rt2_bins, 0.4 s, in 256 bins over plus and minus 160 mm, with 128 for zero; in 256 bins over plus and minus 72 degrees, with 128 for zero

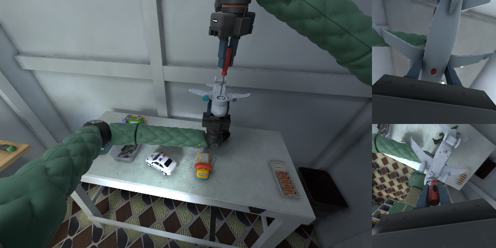R 628 -27 539, 1 0 -100, 63 -77 0, 22. L 650 -28 394, 0 0 100, 0 100 0, 51. Base. Head 9 39. Camera 149 14 684, 76 13 -64, 16 -99 0

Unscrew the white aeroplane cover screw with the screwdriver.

0 128 127 136 129 128 97 254 128 128 128 128 128 128 159 128 128 128 128 128
